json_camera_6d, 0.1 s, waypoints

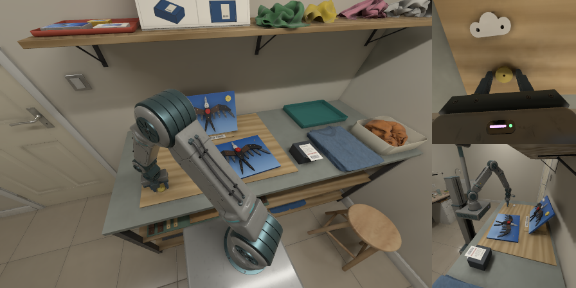R -281 224 736, 1 68 73, 96 -22 19, 52. Base. Head -14 47. Camera 1543, 0 -68 -73
{"arm": {"position": [-0.281, 0.224, 0.736], "rotation": [-0.289, -0.696, 0.657, 0.957, -0.217, 0.192], "gripper": 0.052}, "base": [0.000, 0.000, 0.000], "head": [-0.253, 0.821]}

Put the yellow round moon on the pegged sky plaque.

{"arm": {"position": [-0.281, 0.223, 0.735], "rotation": [-0.290, -0.696, 0.657, 0.957, -0.217, 0.192], "gripper": 0.023}, "base": [0.000, 0.000, 0.001], "head": [-0.252, 0.822]}
